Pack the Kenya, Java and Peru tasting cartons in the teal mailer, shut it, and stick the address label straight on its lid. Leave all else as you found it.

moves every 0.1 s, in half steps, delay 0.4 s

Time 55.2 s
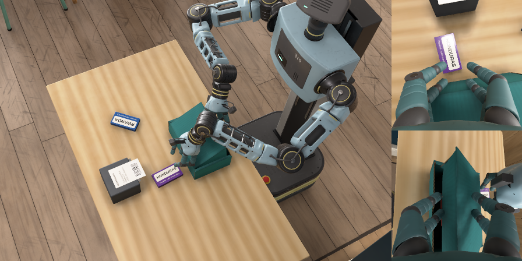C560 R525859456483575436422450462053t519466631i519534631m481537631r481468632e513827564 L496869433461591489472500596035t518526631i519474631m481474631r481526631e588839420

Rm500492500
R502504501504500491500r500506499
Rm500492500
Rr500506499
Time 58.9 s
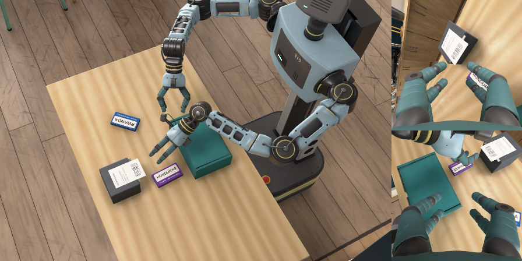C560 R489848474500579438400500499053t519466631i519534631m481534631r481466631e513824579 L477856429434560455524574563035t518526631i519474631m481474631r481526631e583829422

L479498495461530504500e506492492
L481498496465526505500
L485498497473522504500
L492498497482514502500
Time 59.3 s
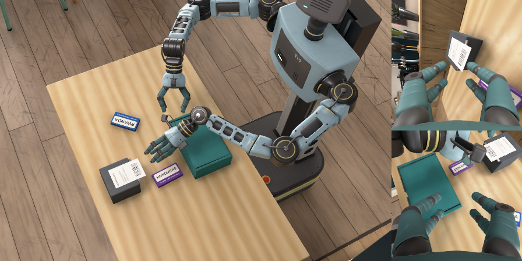C560 R489848474501579438400500499053t519466631i519534631m481534631r481466631e513824579 L473855428427550454530585544035t518526631i519474631m481474631r481526631e583829421

L497498498
hold
hold
hold
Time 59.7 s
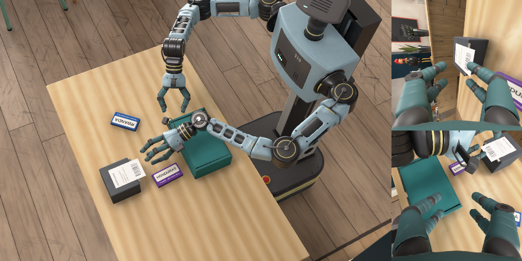C560 R489848474501579438400500499053t519466631i519534631m481534631r481466631e513824579 L469855427418539457533592520035t518526631i519474631m481474631r481526631e584828420

hold
hold
R503498499 L504498501
R504498498
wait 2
L503498499
hold
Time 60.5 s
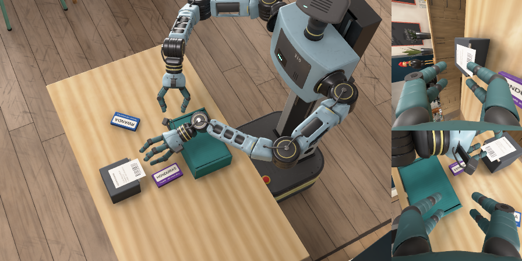C560 R489848474501579438400500499053t519466631i519534631m481534631r481466631e513824579 L469855427417538458534593517035t518526631i519474631m481474631r481526631e584828420

hold
L497520498
L490542493
L481562489
L474568485
L470560484
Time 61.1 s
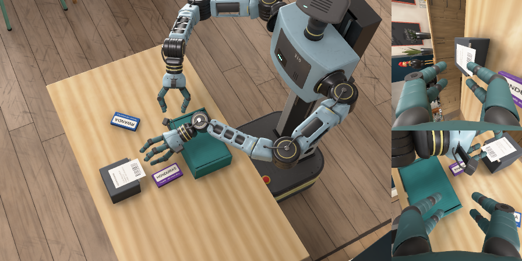C560 R490848474501579438400500499053t519466631i519534631m481534631r481466631e513824578 L469855427418538458534593517035t518526631i519474631m481474631r481526631e584828419

L468544483
L477526487
hold
hold
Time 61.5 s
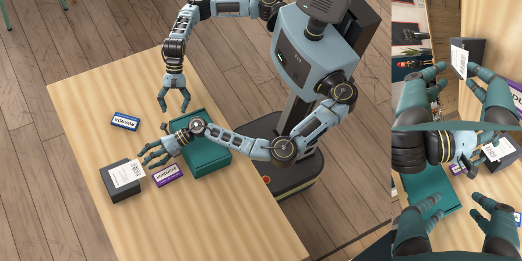C560 R490848474500579438400500499053t519466631i519534631m481534631r481466631e513824578 L466863426418538458534593517035t518526631i519474631m481474631r481526631e583831422

L501498498
hold
hold
hold
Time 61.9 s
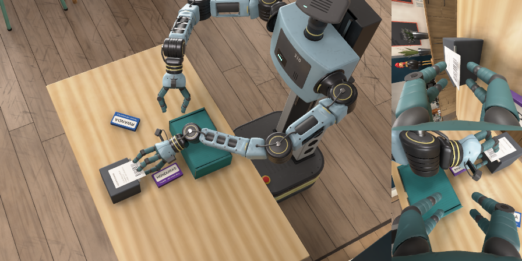C560 R489848474501579438400500499053t519466631i519534631m481534631r481466631e513824578 L462868423418538458534593517035t518526631i519474631m481474631r481526631e580834427

hold
Lt500494500i500505500m500505500r500494500
hold
Lt500494500i500506500m500505500r500494500
Lt500494500i500506500m500505500r500494500
Lt500494500i500505500m500505500r500494500
Lt500494500i500506500m500505500r500494500
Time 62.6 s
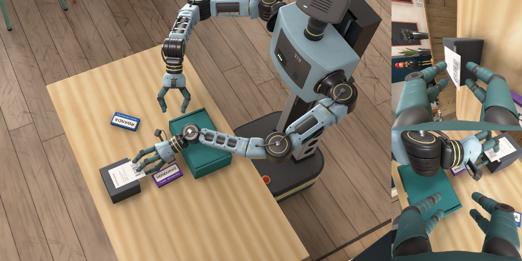C560 R490848474501579438400500499053t519466631i519534631m481534631r481466631e513824578 L461868423417538458534593517030t518523632i519476631m481476631r481524631e580834427

Lt500494500i500506500m500505500r500494500
Lt500494500i500506500m500505500r500494500
Lt500494500i500506500m500505500r500494500
Lt500494500i500506500m500505500r500494500
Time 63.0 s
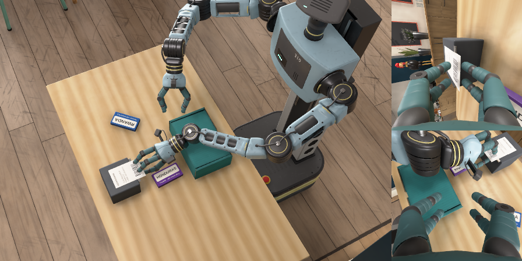C560 R490848474501579438400500499053t519466631i519534631m481534631r481466631e513824578 L461868423418538458534593517016t518515632i519483631m481482631r481517631e580834427

Li500506500m500505500r500494500
Li500505500m500505500r500495500
Li500501499m500505500
Lt500496498i500505498m500503499r500497499
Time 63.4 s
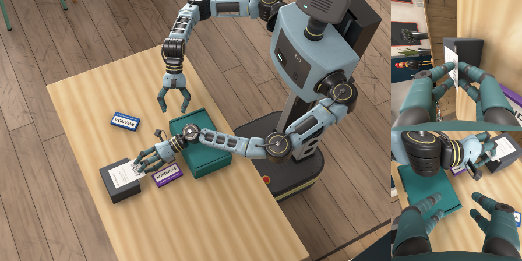C560 R490848474501579438400500499053t519466631i519534631m481534631r481466631e513824578 L461868423418538458534593517004t518509632i519489631m481487631r481511631e580834427

Lt500492496i500511495m500508496r500491495
Lt500489494i500516492m500513493r500486492
Lt500489494i500517491m500515492r500485492
hold
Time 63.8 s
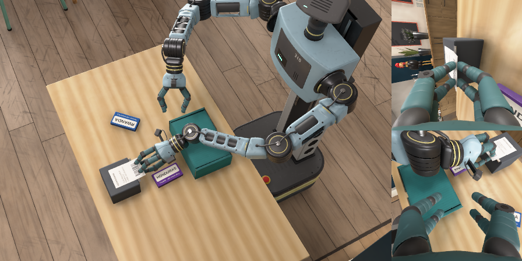C560 R490848474501579438400500499053t519466631i519534631m481534631r481466631e513824578 L462868423417538458533593517000t518506632i519491632m481491632r481506632e580834427

Lt500490495i500516492
Rt500505500i500495500m500495500r500505500 L502490501
L498474499
Rt500505500i500495500m500495500r500505500 L495456497e491476499
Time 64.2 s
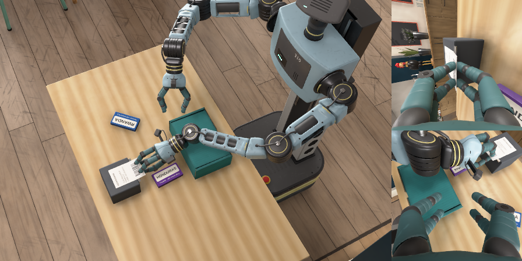C560 R489848474501579438400500499053t519466631i519534631m481534631r481466631e513824578 L461868423417537458533593517000t518504631i519492631m481492631r481505631e580834427

Rt500505500i500495500m500495500r500505500 L493444495e492468497
Rt500505500i500495500m500495500r500505500 L501434498
Rt500506500i500495500m500495500r500505500 L509426504
Rt500506500i500495500m500495500r500505500 L534422514501500498500
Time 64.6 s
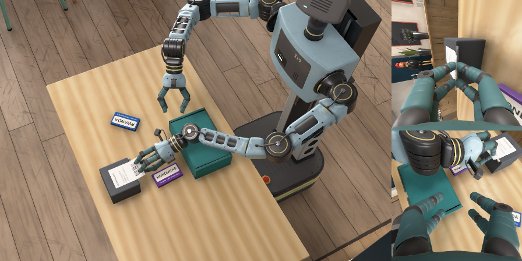C560 R489848474501579438400500499045t519470631i519531631m481530631r481470631e513824578 L461867423417538458534593517000t518504631i519493631m481493631r481504631e580833427

Rt500506500i500495500m500495500r500505500 L565424525504502498500
Rt500506500i500495500m500495500r500505500 L595438538505502496500e551478436
Rt500506500i500495500m500495500r500505500 L615456548505502496500e559484436
Rt500506500i500495500m500495500r500505500 L628472554505500493500e558488443
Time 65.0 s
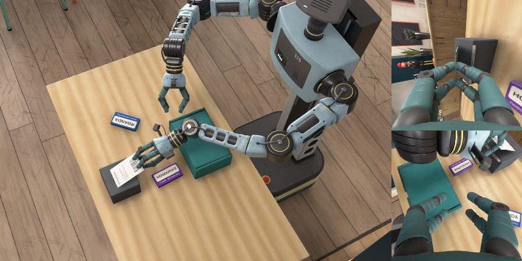C560 R489848474501579438400500499035t519475631i519526631m481525631r481475631e513824578 L460858423417538458534593517000t518504631i519492631m481492631r481504630e580828425

Rt500506500i500495500m500495500r500505500 L632482559505500493500
Rt500506500i500495500m500495500r500505500 L631486563505500493500
Ri500495500m500495500r500505500 L629486569503500495500
Ri500495500m500495500r500505500 L627488573503500495500e532500478
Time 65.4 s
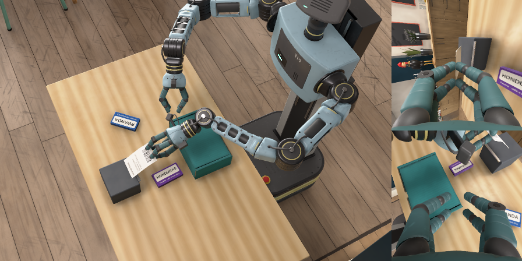C560 R490848474501579438400500499020t519484631i519520631m481519631r481481631e513824578 L474848429418540460535592519000t518504631i519492631m481492631r481504630e587825416

Ri500495500m500496500r500504500 L625490576502498494500e519498486
R510500490t500502499i500498499m500497499r500503499 L621498578501498491500e509502494
R523504467t500500499i500498500m500498500r500502500 L616506582503498488500t500491496e495506504
R533508448t500499500 L603516576505500486500e488508511
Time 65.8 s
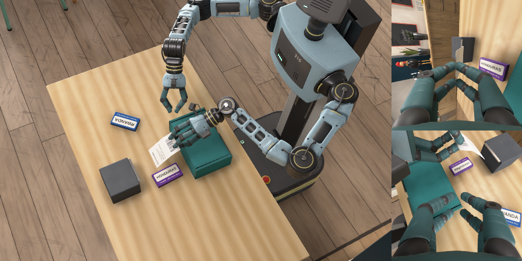C560 R490848474501579438400500499008t519490631i519514631m481513631r481487631e513824578 L494845438419543461538590521000t518504631i519492631m481492631r481504630e595825409

R539510437 L586522566505500486500
R533508445 L559522548503500488500
R522504464 L535514531
hold
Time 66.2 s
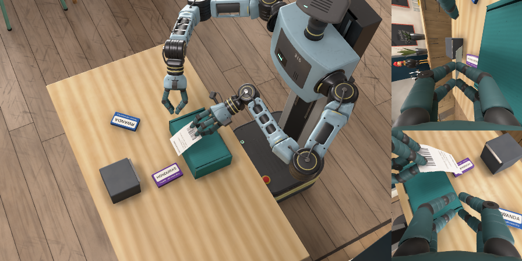C560 R491849471501579438400500499003t519491631i519511631m481510631r481490631e513824577 L513845450421547461542588522000t518504631i519492631m481492631r481504630e598825407

hold
hold
hold
L503500499
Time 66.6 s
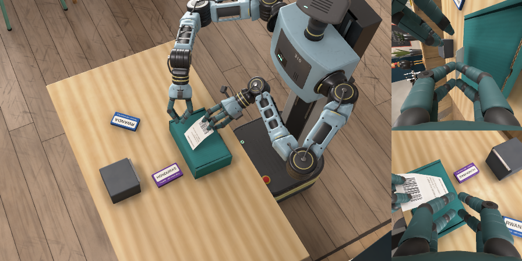C560 R495850464501579439400500499004t519490631i519510631m481509631r481491631e512825570 L521848457423552462546585523000t518504631i519492631m481492631r481504630e596826409

L504510501
L508528503
R508506488 L511544505
R521518466 L513550506
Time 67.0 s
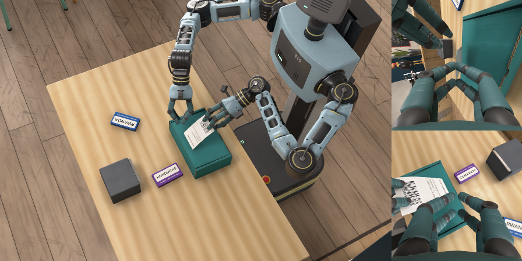C560 R496850463501579438400500499004t519490631i519510631m481509631r481491631e512825569 L522848458424553462547585523000t518504631i519492631m481492631r481504630e595826410

R534532441 L513548506
R544542421e509512434 L513546506
R544548421e510508432 L511536505
R536550433500502500500e512512440 L509524504
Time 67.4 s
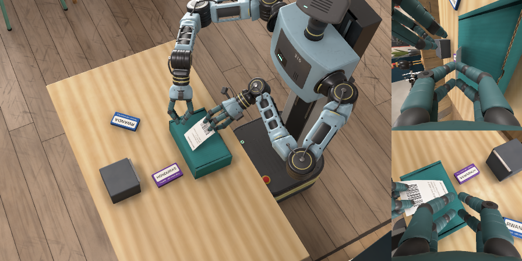C560 R496850462501579438400500499004t519490631i519510631m481509631r481491631e512825569 L523853458424553462547585523000t518504631i519492631m481492631r481504630e596828410

R527548453 Lt500492497i500516492m500515492
R515546474
R510536490
R504524498
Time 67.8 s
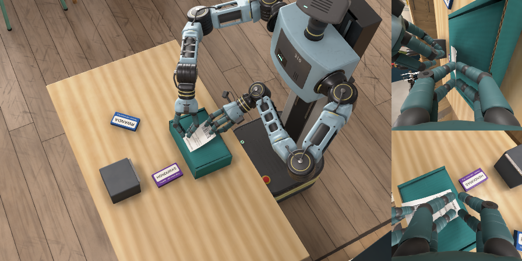C560 R501856452501579438400500499004t519490631i519510631m481509631r481491631e513826561 L524859459424553462547585523000t518504631i519492631m481492631r481504630e597832410

hold
hold
Rr500499500
hold
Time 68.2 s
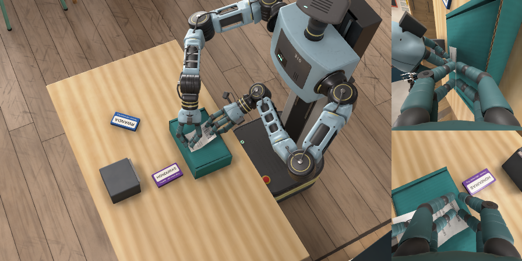C560 R504863446500579438400500500004t519490631i519510631m481509631r481491631e515829556 L525860459424553462547585523000t518504631i519492631m481493631r481504630e597832410

hold
Rr500499501 Lt500499500i500497500m500498500r500501500
Lt501500500r500501500
Rm500501501 Lt500500499m500498500r500499500
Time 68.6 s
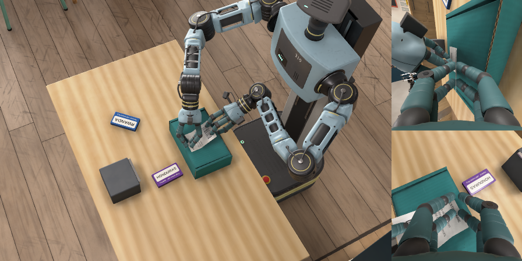C560 R504863446500579438400500500004t519490631i519510631m481509631r481491631e515829556 L525860459424553462547585523000t518504631i519492631m481493631r481504630e597832410

Lt500500499i500498500m500498500r500499500
Li500498500m500498500
Lt500499500i500498499m500498499
Li500498499m500498499
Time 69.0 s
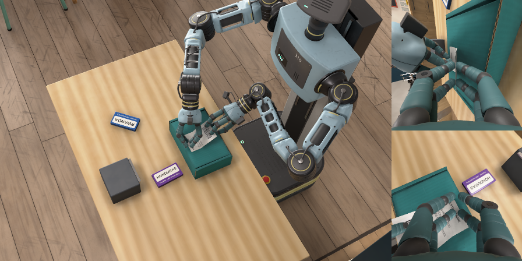C560 R504863446500579438400500500004t519490631i519510631m481509631r481491631e515829555 L525860459424553462547585523000t518504631i519490631m481491631r481505631e597832410

Rr500498501
hold
hold
Rm500501502r500498502
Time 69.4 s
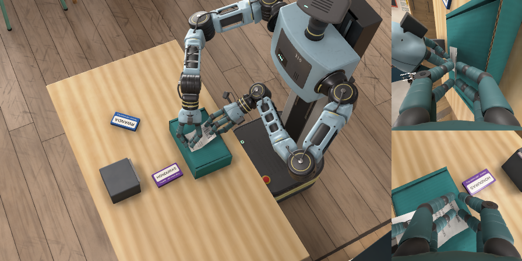C560 R504863446500579438400500500004t519490631i519510631m481510631r481491631e515829555 L525860459424553462547585523000t518504631i519488631m481488630r481504631e597832410

hold
L499500502
Rm500501501
Rr500497501 Li500495501m500495501
hold
Li500495501
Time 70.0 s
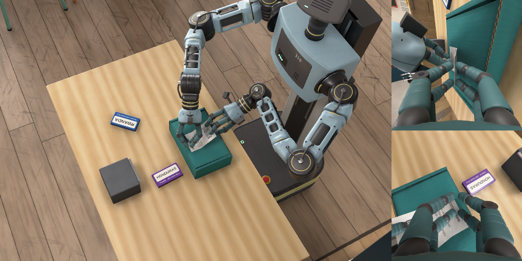C560 R504863446500579438400500500004t519490631i519510631m481509631r481491631e515829555 L525860459424553462547585523001t518504631i519487630m481487630r481504631e597832410

L500500500i500495501m500496501
Li500495500m500496500
Rr500497501 Li500496500m500496500
L502500501
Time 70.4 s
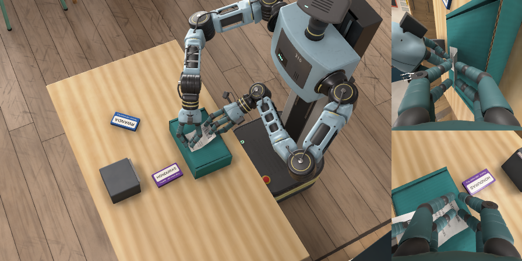C560 R504863446500579438400500500004t519490631i519510631m481509631r481491631e515829555 L525860459424553462547585523005t518504631i519483631m481484631r481504631e597832410

hold
L505502503
Rr500497501 L507502505
Rm500502501 L511502505
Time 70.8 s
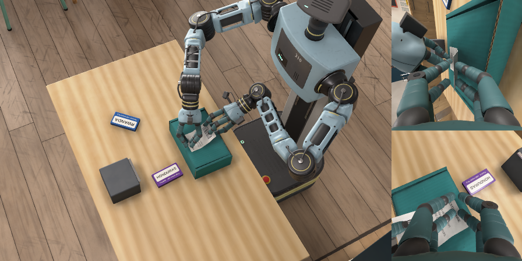C560 R504863446500579438400500500004t519490631i519510631m481509631r481491631e515829555 L525860459424553462547585523010t518504631i519478632m481479631r481504631e597833410

L513502506
Rr500497501 L514502507
L516502509
Rm500503501 L518500510
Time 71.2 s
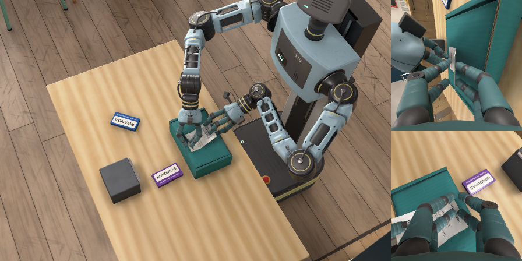C560 R504863446500579438400500500004t519490631i519510631m481509631r481491631e515829555 L525861460424553462547585523011t518504631i519478632m481478631r481504631e597833410

L518498510e497496501
L519498511
Rm500505501 L521496512
Rr500500501 L527496514i500495500m500495500
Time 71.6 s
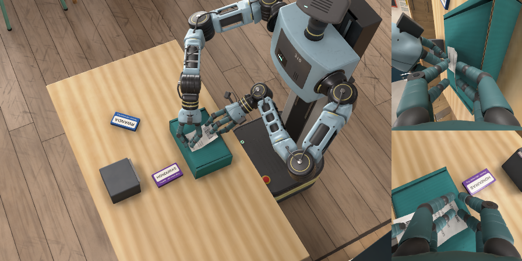C560 R504863446500579438400500500004t519490631i519510631m481508631r481490631e515829556 L526861460424553462547585523012t518505632i519477632m481478631r481506632e597833410

L527494514
Rr500502500 L530494513i500495500m500495500
Rr500502500 L529494515i500495500m500495500
Rm500503502r500502500 L529492515i500495500m500495501
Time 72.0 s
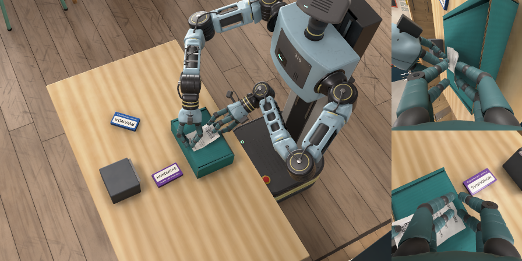C560 R505863446501579438400501500004t519490631i519510631m481509631r481487631e515829556 L529862462424553462547585523011t518505631i519477632m481478631r481507632e597833410

Rr500503500 L529490515i500496500m500495500
L520492509i500496500m500495500
Rr500504500 Li500496500m500496500
R498512499 Li500496500m500495500
